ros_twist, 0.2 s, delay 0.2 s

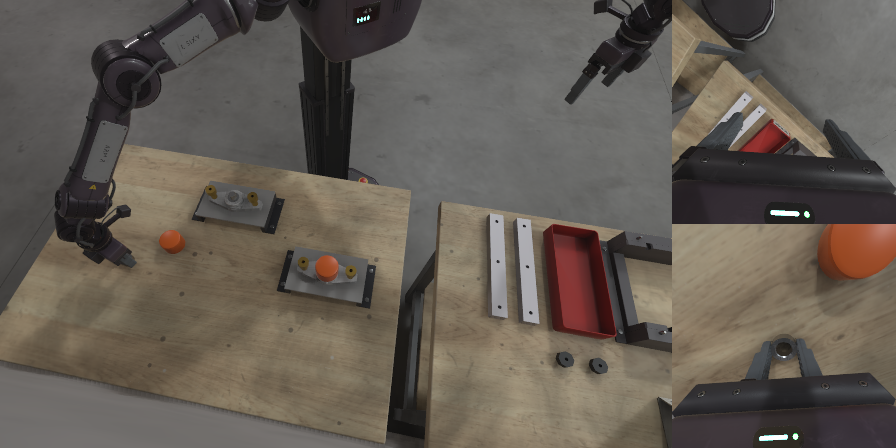R 166 -772 15, 0 0 -100, 87 48 0, 33. L 471 372 350, 0 0 -100, 0 100 0, 110. Base. Camera 744 -450 896, -40 23 -89, 48 87 1

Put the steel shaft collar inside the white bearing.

right_twist: {linear: {x: -0.004, y: 0.153, z: 0.110}, angular: {x: 0.01, y: -0.01, z: 0.15}}
right_gripper: {position: 0.023}
left_twist: {linear: {x: 0.000, y: 0.000, z: 0.000}, angular: {x: 0.00, y: 0.00, z: 0.00}}
left_gripper: {position: 0.110}
cmd_vel: {linear: {x: 0.000, y: 0.000}, angular: {z: 0.00}}
